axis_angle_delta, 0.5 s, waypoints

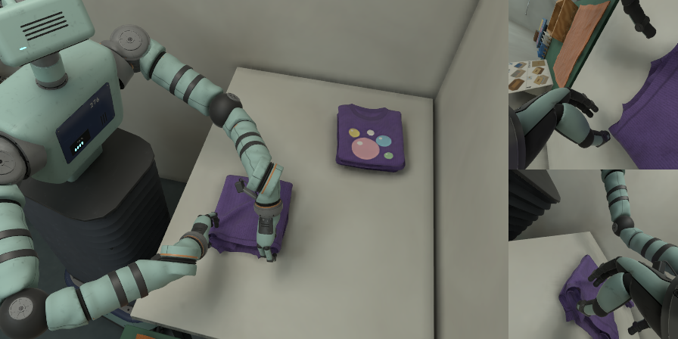R 466 -49 64, 10 34 -94, -26 92 30, 37, tips 13 14 104, 18 64 106, 3 64 105. L 618 -10 70, 18 26 -95, -27 94 21, 37, tips 13 -14 104, 18 -64 105, 3 -64 105. Base. Camera 803 -487 1018, -27 55 -79, 90 44 0

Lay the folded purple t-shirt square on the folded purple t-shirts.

right position: -0.1 0.9 -1.1; rotation: -0.34 -0.89 -0.31 2.4; gripper: 4.8; thumb: 0.0 -0.7 0.0; index: -0.1 0.6 0.0; middle: 0.0 0.6 0.0
left position: -0.4 1.0 -1.5; rotation: -0.41 0.90 0.15 0.6; gripper: 4.5; thumb: 0.0 0.4 0.0; index: 0.0 -0.5 0.0; middle: 0.1 -0.5 0.0
base: 0.0 0.0 0.0
